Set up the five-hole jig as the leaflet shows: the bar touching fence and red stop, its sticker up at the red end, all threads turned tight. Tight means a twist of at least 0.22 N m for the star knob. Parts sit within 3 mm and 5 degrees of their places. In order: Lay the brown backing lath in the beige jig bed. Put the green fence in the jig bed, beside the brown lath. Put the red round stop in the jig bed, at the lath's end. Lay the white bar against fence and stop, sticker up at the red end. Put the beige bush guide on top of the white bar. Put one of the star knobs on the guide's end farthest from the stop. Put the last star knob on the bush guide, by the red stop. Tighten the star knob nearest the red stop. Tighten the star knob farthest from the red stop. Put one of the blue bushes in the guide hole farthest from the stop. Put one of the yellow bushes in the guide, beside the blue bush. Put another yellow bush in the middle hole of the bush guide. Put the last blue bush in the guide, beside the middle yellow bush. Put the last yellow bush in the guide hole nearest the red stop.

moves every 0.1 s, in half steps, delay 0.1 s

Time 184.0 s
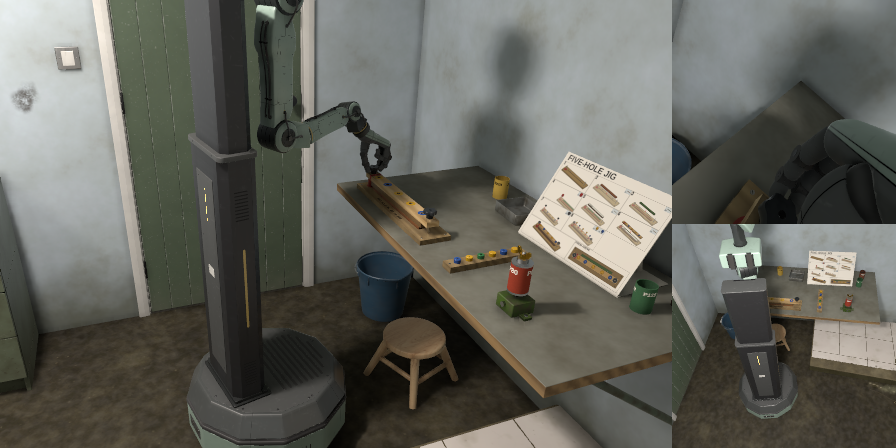C526 R538694772502600501591498542030t519530649i531580650m508578650r487552567e456638689

R503500503500556500500t506534489
R504500505499560498500
R504500505499562498500
R504500505500544500500
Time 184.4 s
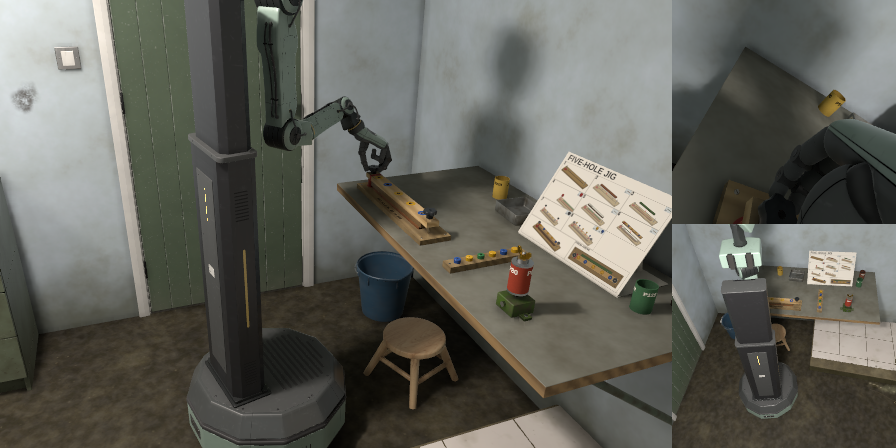C526 R538694772502600500600498500030t519529649i531580650m508578650r487552567e460639694

R504500505500518500500
hold
hold
R504500505499536498500
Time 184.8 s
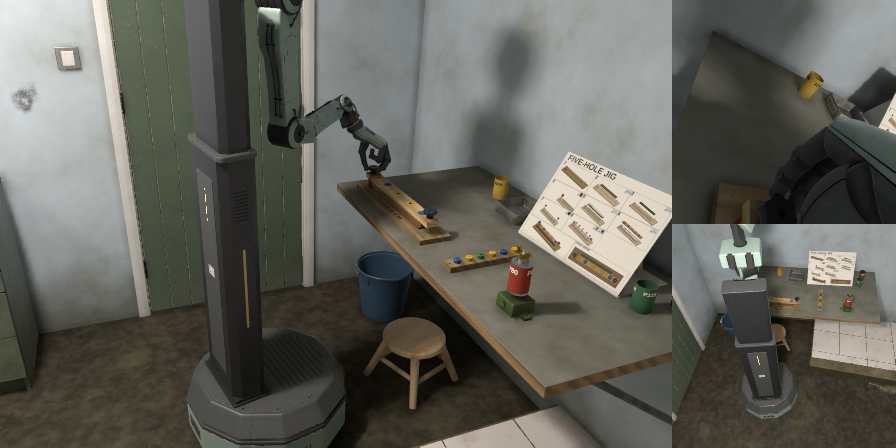C526 R538694772502600500599498487030t519529649i531580650m508578650r487552567e462638698

R504502505499570498500
R504502505500582500500
R505502503500584500500
R505502503499584498500
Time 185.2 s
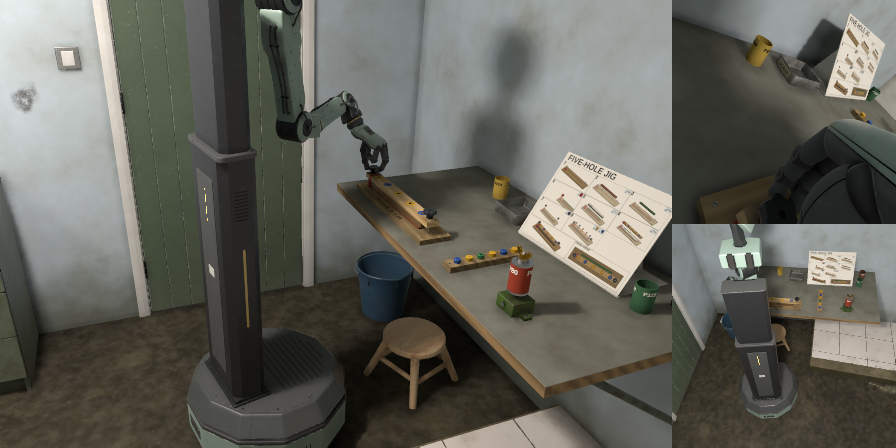C526 R538694772502600499581498441030t519529649i531580650m508578650r487552568e468637709

R505500503497578500500t507534489
R507500502498548501500
hold
hold
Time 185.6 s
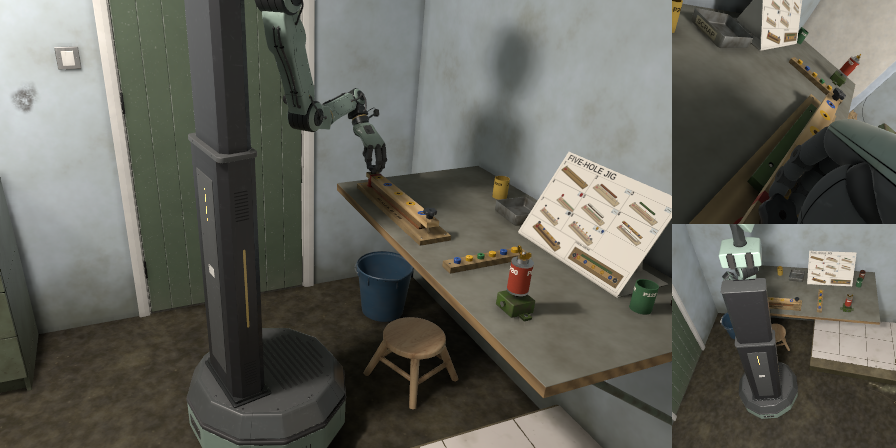C526 R538694773501600498548498412030t518530649i531580650m508578650r487552568e476632724

hold
Rt504518496i498492498m500492497
Rt499500500i500499500m500500501
Ri500501500m500501500
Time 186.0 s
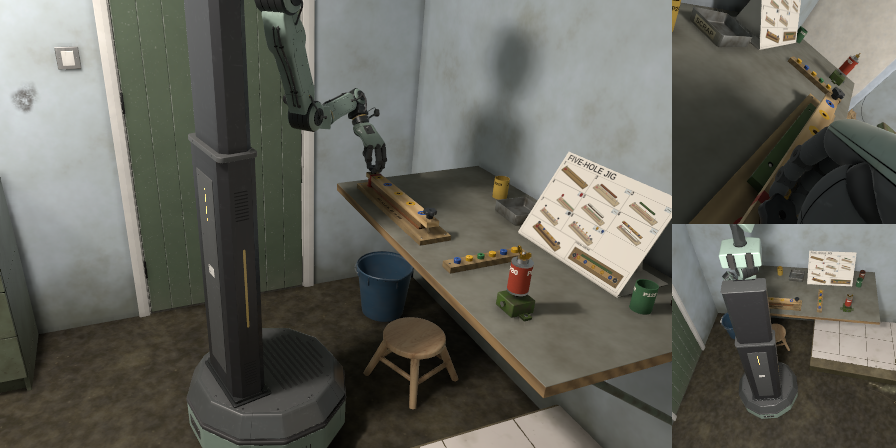C526 R538694773501600498548498412031t518529649i531580650m508578650r487552568e477632724

Rt500500499
Rt501501500i500501500m500501500
Rt501500500i500502500m500501500
Rt502497500i500505500m500505500r500500501
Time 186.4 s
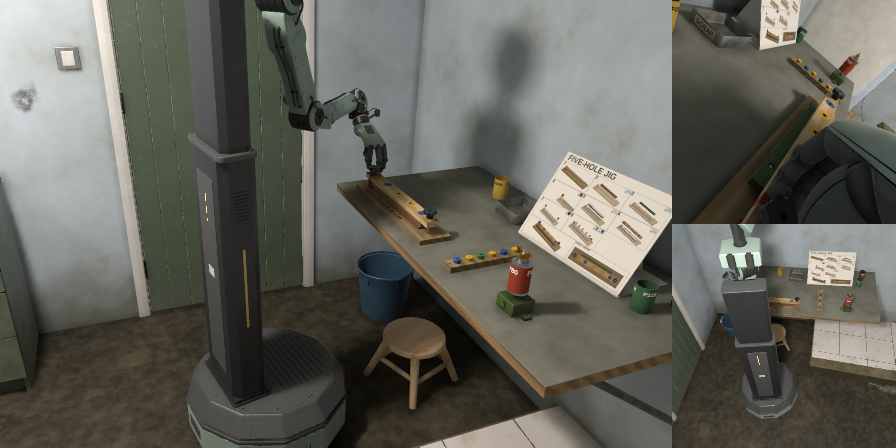C526 R538694773501600498548498412036t517526649i531581650m508580650r487552568e477632724

Rt502494499i500509500m500511499r500498505
R500500500t502492499i500511500m500513499r500499506
Rt501494500r500499506
Rt500498500m501504500r500499506
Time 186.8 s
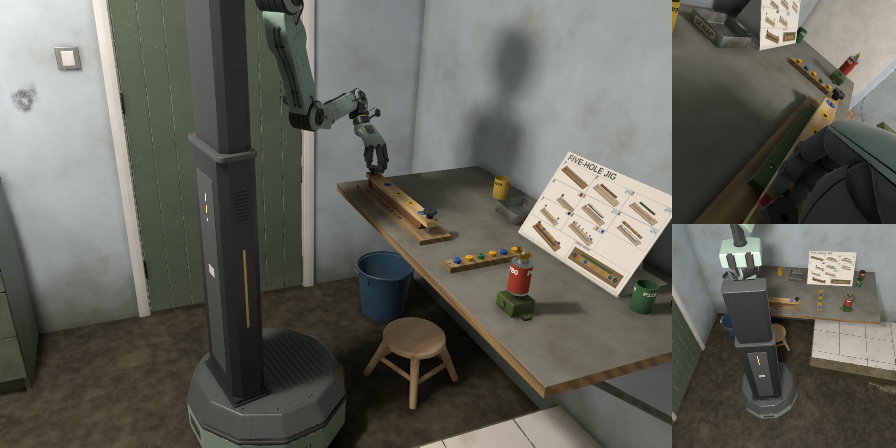C526 R539694773501600498548498412054t519519648i531592650m508592649r487551573e477632724

Rr500498505
Ri499500500r500498504
hold
hold
R500500500500464500500
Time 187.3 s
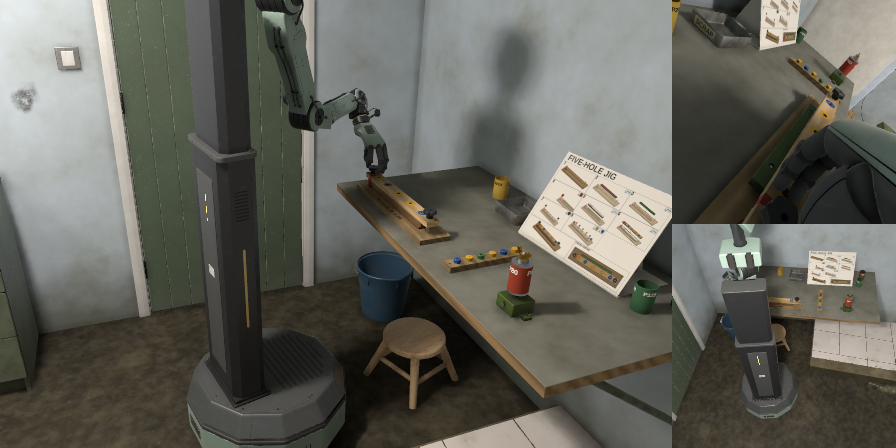C526 R538694773501600498548498412057t519518648i530594650m509594649r487548579e477632724

R500500500500426500500
R497500497500412500500
R497500497502410499500
R500500497502416499500
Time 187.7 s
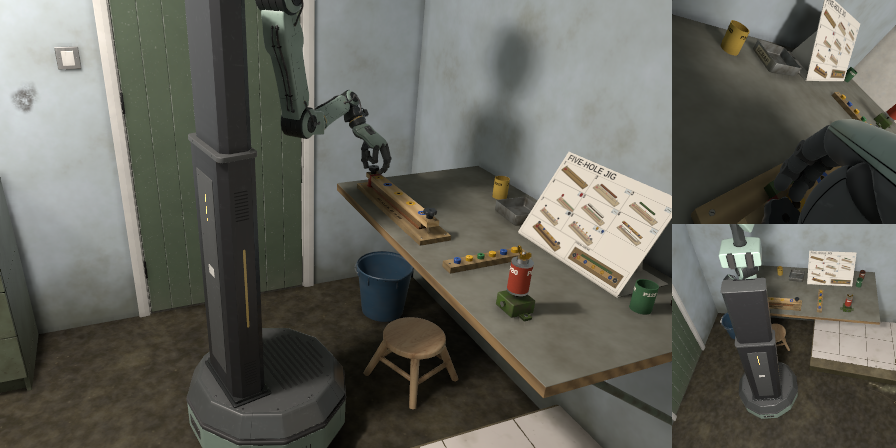C526 R538694773501600498581498441056t519518648i530594650m509594649r487548579e470636713

R500500497502422499500
R500500500502426499500
R499500498502434499500
R499500498502440499500
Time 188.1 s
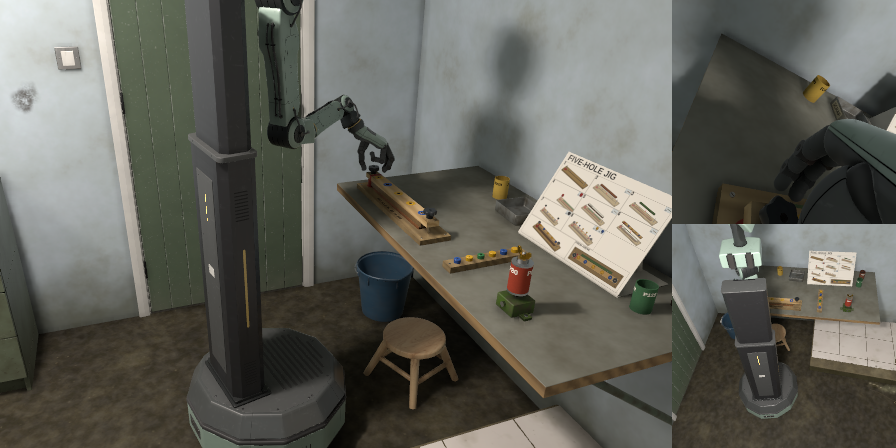C526 R538694773502600500600498504056t519518648i530594650m509594649r487548579e460639694

R499500498502442499500
R502500499502446499500
R502500499502450499500
R500500497502454499500
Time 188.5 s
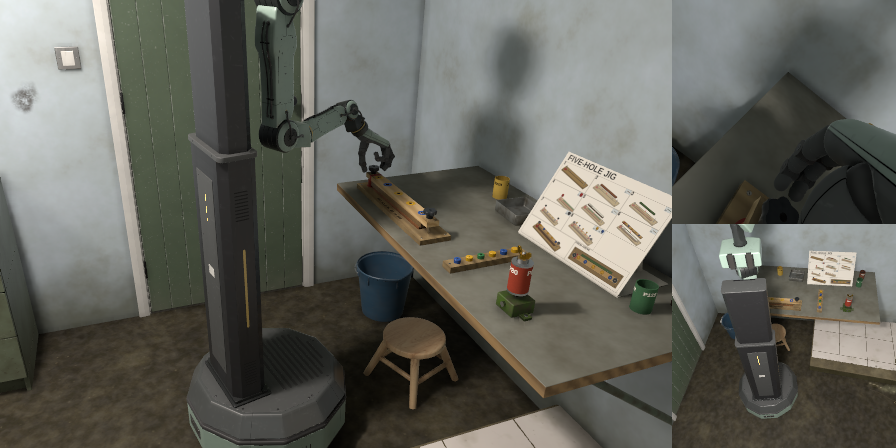C526 R538694773502600501589498545056t519519648i530594650m509594649r487548579e456638689

R500500500502454499500
R500500500500452500500
R502500499500452500500
R502500499500454500500
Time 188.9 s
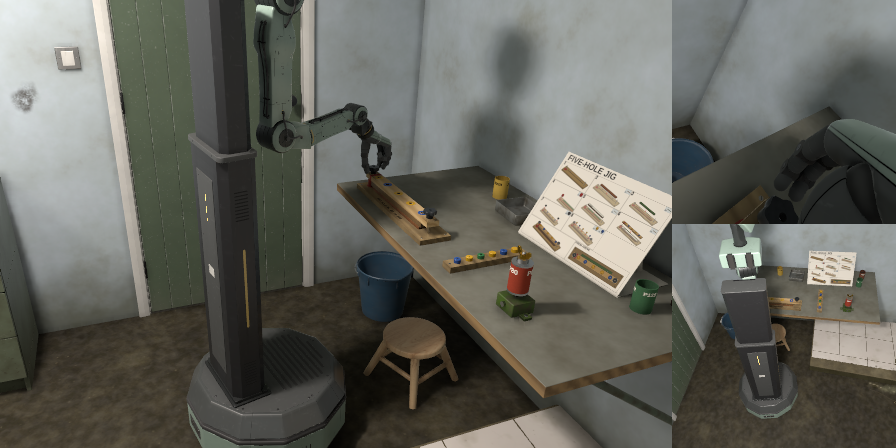C526 R538694773502600502567497574056t519519648i530594650m509594649r487548579e456639690

R500500500500452500500
R500500500500448500500
R502500499500444500500
R502500499498442501500
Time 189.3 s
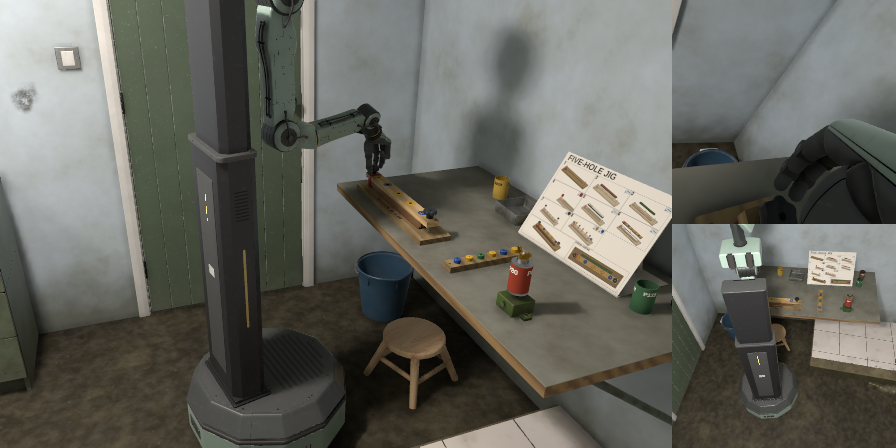C526 R538694773502600503539497592056t519519648i530594650m509594649r487548579e459639693

R500502500498436501500
R500502500500430503500
R502500499498424501500
R503500500498418501500
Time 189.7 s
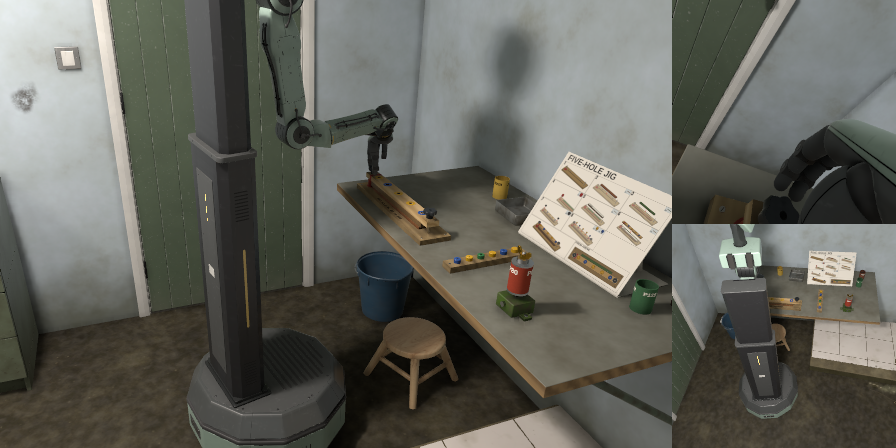C526 R538694773500600503491497600056t519519648i530594650m509594649r487548579e471638699

R500500500498430501500t500503500i500497500m500497500
R500498500498464501500t500505500i500495500m500496500
R499500498498490501500m500496500
R499500498t500504500i500496500m500496500
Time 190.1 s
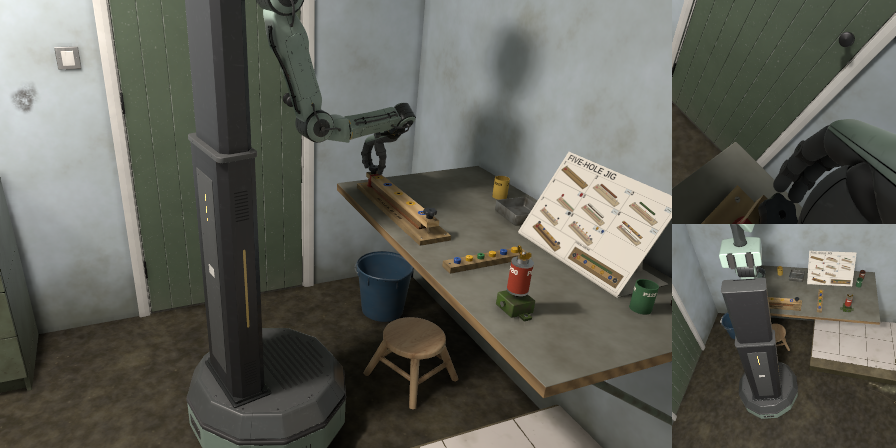C526 R539694773499600503447497585050t519522648i530590650m509591649r487548579e485634706

Rt500503500i500496500m500496500
Rt500503500i500496500m500496500
Rt500503500i500496500m500496500
Rt500503500i500496500m500496500
